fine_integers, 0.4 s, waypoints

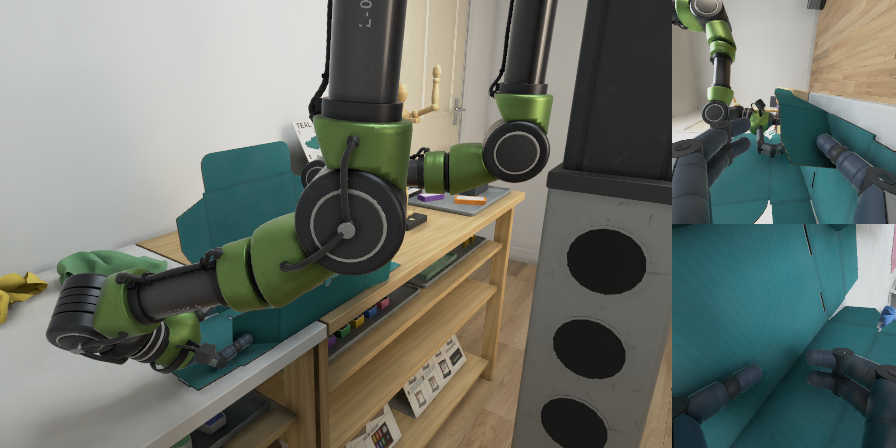R 436 -13 24, 32 59 -74, 34 66 67, 42, tips 0 -30 129, 12 29 131, -12 29 131. L 342 163 69, -10 -99 -11, 0 11 -99, 70, tips 0 44 144, 12 -43 145, -12 -43 145. Base. Camera -161 576 436, 58 -75 -32, -79 -61 -1
43621,-1254,2399,6569,26934,10330,4163,0,-2972,12925,1152,2883,13055,-1151,2919,13093,34243,16286,6937,-1003,-22829,20511,7025,0,4424,14386,1152,-4312,14539,-1152,-4312,14538,0,0,0

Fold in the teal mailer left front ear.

43374,-1165,1440,6640,26860,10575,5865,0,-4865,13425,1152,2924,13053,-1151,2902,13084,37033,10589,6226,-701,-23332,20302,7055,0,4517,14385,1152,-4318,14531,-1152,-4318,14531,23,-19,-3
